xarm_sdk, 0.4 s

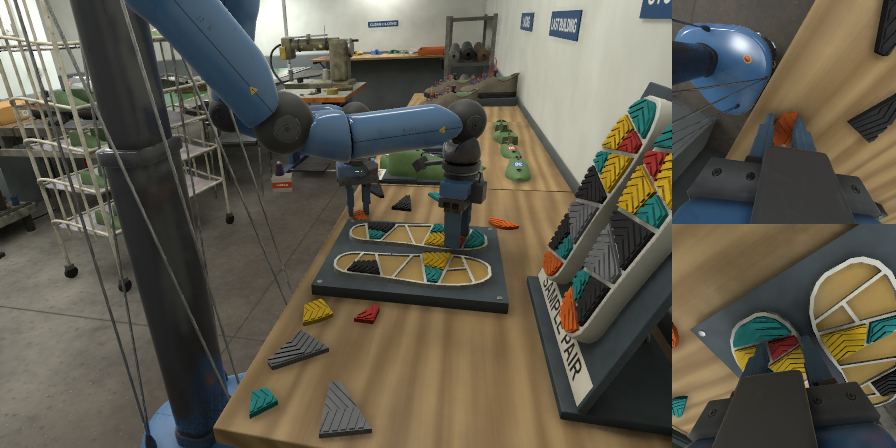R 535 33 41, 0 0 -100, -30 -95 0, 48. L 298 209 9, 0 0 -100, 92 38 0, 28. Base. Camera 525 -781 432, -25 88 -41, 97 26 -5
right.set_servo_cartesian([535.0, 33.2, 40.6, -180.0, -0.1, -17.3])
right.set_gripper_position(433)
left.set_servo_cartesian([297.8, 209.4, 9.1, 179.8, 0.1, 112.5])
left.set_gripper_position(252)
base.move(0.0, 0.0, 0.0)

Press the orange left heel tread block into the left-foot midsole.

right.set_servo_cartesian([535.0, 33.1, 46.1, -180.0, -0.2, -17.3])
right.set_gripper_position(144)
left.set_servo_cartesian([298.1, 209.5, 12.8, 179.8, 0.1, 112.5])
left.set_gripper_position(159)
base.move(0.0, -0.1, 0.0)
